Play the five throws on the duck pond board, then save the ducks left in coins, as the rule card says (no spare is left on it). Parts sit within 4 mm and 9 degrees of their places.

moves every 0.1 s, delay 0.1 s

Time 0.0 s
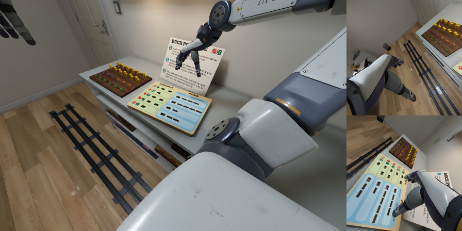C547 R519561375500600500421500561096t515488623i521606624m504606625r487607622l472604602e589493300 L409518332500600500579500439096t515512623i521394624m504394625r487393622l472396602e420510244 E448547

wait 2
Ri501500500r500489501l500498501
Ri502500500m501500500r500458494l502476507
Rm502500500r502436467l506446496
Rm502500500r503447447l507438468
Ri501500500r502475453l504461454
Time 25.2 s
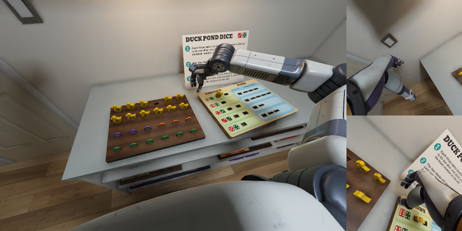C551 R530596373500600500466500594035t515522625i524572626m507572626r490541565l478539559e614547309 L375516337500600500526500403096t515512623i521394624m504394625r487393622l472396602e375521251 E485551

R455504497500503500500l501500501
R464506497500503500500
R474509497500503500500
R486509499500504500500
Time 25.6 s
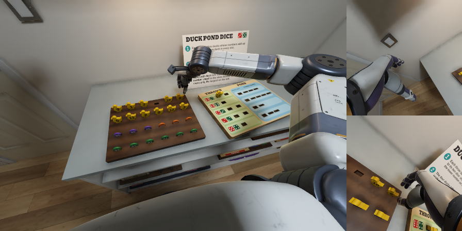C551 R514598371500600500470500595035t515522625i524572626m507572626r490540566l479539560e601546319 L375516337500600500526500403096t515512623i521394624m504394625r487393622l472396602e375521251 E485551

R494506500
R499503500500502500500
hold
hold
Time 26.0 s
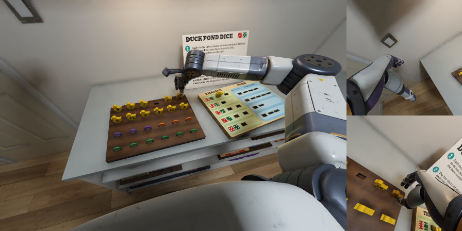C551 R511600371500600500474500596035t515522625i524572626m507572626r490540566l479539560e597547321 L375516337500600500526500403096t515512623i521394624m504394625r487393622l472396602e375521251 E485551

hold
R500509500t500506500i500494500m500494500
R500518500
R501523500t500506500i500494500m500494500
R500522500t500505500i500494500m500494500
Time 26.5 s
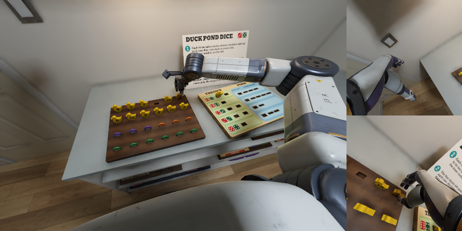C551 R511603371500600500474500596027t515526625i524567626m507567626r490540566l479539560e597549322 L375516337500600500526500403096t515512623i521394624m504394625r487393622l472396602e375521252 E485551

R500516500t500505500i500494500m500494500e500504501
R500510500t500505500i500494500m500494500
Rt500505500i500494500m500494500
Rt500505500i500494500m500494500
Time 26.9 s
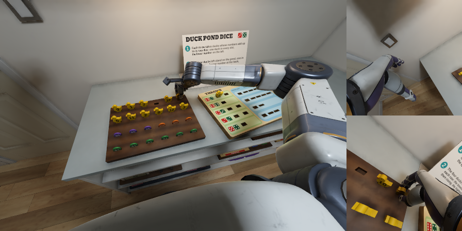C551 R511610371500600500474500596014t515532625i524561626m507560626r490540566l479539560e597551322 L375516337500600500526500403096t515512623i521394624m504394625r487393622l472396602e375521251 E485551

Rt500503500i499493500m500494500
Rt500503499i499498499m500498499
Rt500509497i499497498m499497497r500500499l500500498
Rt501512496i499497498m499497497r500500497
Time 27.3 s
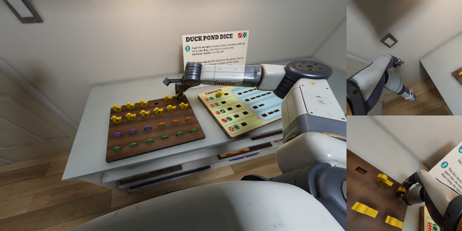C551 R511610371500600500474500596009t515532625i524556627m507556627r490540566l479539560e597551322 L375516337500600500526500403096t515512623i521394624m504394625r487393622l472396602e375521251 E485551

Rm499496498l501500497
Ri499494498m500494498r500500497
Rr500500497l501500497
hold
